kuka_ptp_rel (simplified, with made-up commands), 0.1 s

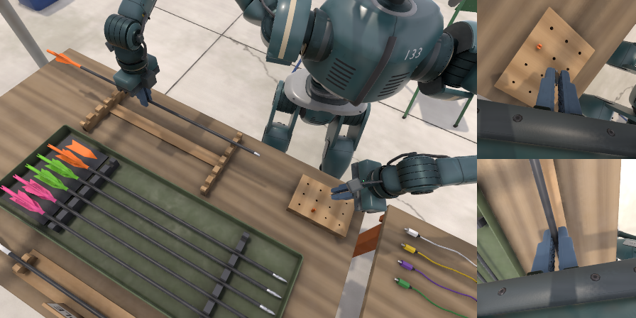R joints 45 129 -66 115 -70 67 -84, 198 -555 936, 0 1 -100, -95 31 0, 7. L joints 110 25 -116 113 -66 50 173, 358 0 911, -12 -34 -93, -98 -11 17, 7. Torso joints 348. Base. Camera 664 -260 1517, -50 -1 -87, -17 98 9

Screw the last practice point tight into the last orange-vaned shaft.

R: PTP_REL {A1 -1.42, A2 -2.64, A3 4.73, A4 -4.35, A5 0.59, A6 3.94, A7 -0.29}
R: GRIP(0.0)
L: PTP_REL {A1 -0.54, A2 -0.47, A3 0.01, A4 -2.27, A5 6.73, A6 -2.89, A7 0.48}
L: GRIP(0.1)
